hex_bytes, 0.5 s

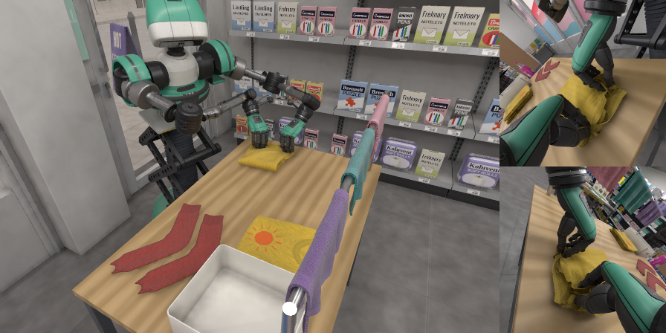R 45 643 1157, 2 100 -3, 41 -4 -91, 1, tips 15 38 126, 21 54 126, 3 53 126, -13 47 122, -27 49 109. L 149 644 1125, -4 100 -2, 80 4 60, 0, tips 15 -40 125, 21 -53 126, 4 -53 125, -12 -47 122, -28 -49 109. Base. Camera 666, -1 55 84, 100 2 0

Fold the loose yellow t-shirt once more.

7F1813724800800800FFF8008008008008008008008008008008008008008008007FD7E771D7F37FE800FFF800800800800800800800800800800800800800800800800800800
